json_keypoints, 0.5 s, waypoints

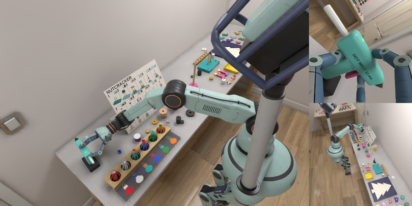R 599 520 135, 16 98 -15, 87 -7 49, 60, tips 0 -40 146, 30 16 146, -35 21 147. Base. Camera -55 686 970, 49 -53 -70, -77 -63 -6
{"arm": {"points": [579.1, 403.2, 152.8, 563.7, 523.2, 116.0, 633.3, 517.4, 154.8], "thumb": [0.0, -39.6, 146.3], "index": [29.9, 15.7, 146.4], "middle": [-34.6, 21.1, 146.6]}, "base": [0.0, 0.0, 0.000]}

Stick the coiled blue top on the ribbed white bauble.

{"arm": {"points": [579.0, 401.6, 153.1, 549.1, 522.7, 108.8, 646.9, 514.9, 162.0], "thumb": [0.0, -54.2, 146.4], "index": [46.5, 26.1, 146.5], "middle": [-47.5, 27.4, 146.7]}, "base": [-0.1, 0.4, 0.000]}
